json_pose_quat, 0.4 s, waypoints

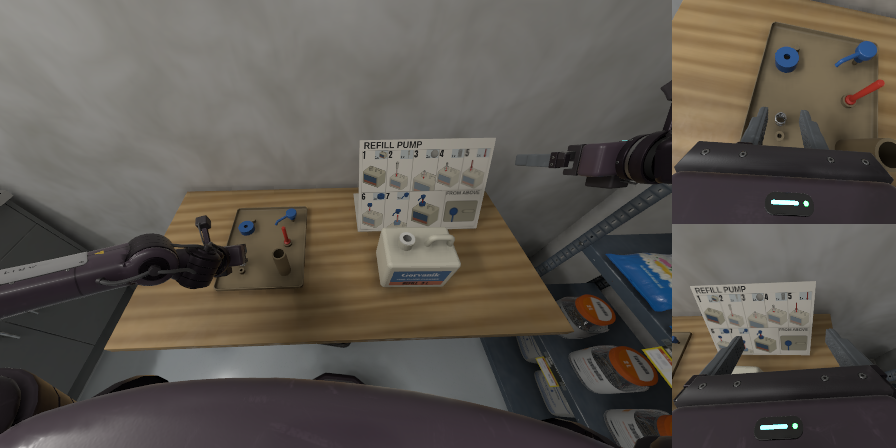R 544 -379 1242, 80 17 -57, 21 -98 0, 110. L 450 324 954, 63 16 -76, 24 -97 0, 42. Base. Camera 128 7 1512, 62 5 -78, 9 -100 0
{"right": {"position": [0.544, -0.379, 1.242], "rotation": [0.049, -0.882, -0.092, -0.460], "gripper": 0.110}, "left": {"position": [0.450, 0.324, 0.954], "rotation": [0.042, -0.931, -0.116, -0.343], "gripper": 0.042}, "base": [0.000, 0.000, 0.000]}

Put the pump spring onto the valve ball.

{"right": {"position": [0.546, -0.379, 1.242], "rotation": [0.049, -0.882, -0.091, -0.459]}, "left": {"position": [0.450, 0.327, 0.941], "rotation": [0.046, -0.930, -0.126, -0.342]}}
